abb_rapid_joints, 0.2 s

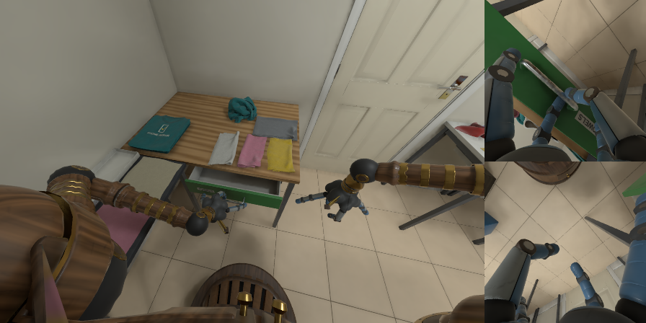R joints 63 100 -120 127 79 -60 64, 503 -322 779, -1 0 -100, 100 0 -1, 40, tips 0 -30 179, 146 0 157, 0 30 178, -146 0 157. L joints 63 72 -146 138 -14 -76 104, 492 186 700, 72 -10 -69, -69 2 -72, 5, tips 0 13 179, 116 0 177, 0 -12 178, -116 0 177. Torso joints 243. Base. Head 11 49. Camera 112 14 1484, 64 12 -76, 18 -98 0
T_ROB_R: MoveAbsJ [63.4,100.1,-120.5,127.4,79.2,-59.8,64.3], vmax, fine, tool0;
T_ROB_R: g_MoveTo 40.4;
T_ROB_R: Set_thumb [0.0,-30.0,178.7];
T_ROB_R: Set_index [146.1,0.0,157.2];
T_ROB_R: Set_middle [-0.3,30.1,178.4];
T_ROB_R: Set_ring [-146.1,0.0,157.3];
T_ROB_L: MoveAbsJ [62.6,72.1,-145.6,138.1,-14.0,-75.8,104.4], vmax, fine, tool0;
T_ROB_L: g_MoveTo 5.4;
T_ROB_L: Set_thumb [0.0,12.6,179.3];
T_ROB_L: Set_index [115.9,-0.1,177.1];
T_ROB_L: Set_middle [0.4,-12.3,178.3];
T_ROB_L: Set_ring [-115.8,-0.1,177.2];
Set_torso [243.1];
Set_base [0.0,0.0,0.0];
Set_head [10.6,49.0];

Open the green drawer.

T_ROB_R: MoveAbsJ [63.5,100.2,-120.5,127.7,79.0,-59.8,64.5], vmax, fine, tool0;
T_ROB_R: g_MoveTo 40.7;
T_ROB_R: Set_thumb [0.0,-29.9,178.6];
T_ROB_R: Set_index [145.6,0.0,158.0];
T_ROB_R: Set_middle [-0.7,30.8,178.7];
T_ROB_R: Set_ring [-147.1,0.0,157.1];
T_ROB_L: MoveAbsJ [62.7,72.1,-145.8,138.4,-14.2,-76.1,104.3], vmax, fine, tool0;
T_ROB_L: g_MoveTo 0.0;
T_ROB_L: Set_thumb [0.0,-2.1,169.7];
T_ROB_L: Set_index [115.8,-0.1,177.2];
T_ROB_L: Set_middle [0.1,9.0,164.9];
T_ROB_L: Set_ring [-115.7,-0.1,177.2];
Set_base [-5.4,-0.1,0.0];
